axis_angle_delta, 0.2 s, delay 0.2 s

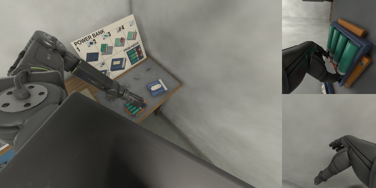R 495 -46 637, 57 77 -27, 78 -62 -13, 81, tips 13 -10 103, 18 89 104, 3 90 105, -11 90 102, -24 88 86. L 353 166 18, 61 -25 -75, 39 92 1, 32, tips 12 -8 104, 12 -70 105, 5 -36 62, -8 -34 56, -18 -33 50. Base. Head 28 63. Camera 109 30 666, 40 21 -89, 47 -88 0

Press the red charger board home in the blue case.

right position: 0.0 0.0 0.0; ring: 0.0 0.0 0.0
left position: 0.0 0.0 0.4; gripper: 1.5; thumb: 0.0 -1.7 -0.2; index: 0.1 1.7 -0.2; middle: 0.0 0.0 -0.5; ring: 0.0 0.0 -0.3; little: 0.1 -0.1 -0.3
base: 0.0 0.0 0.0
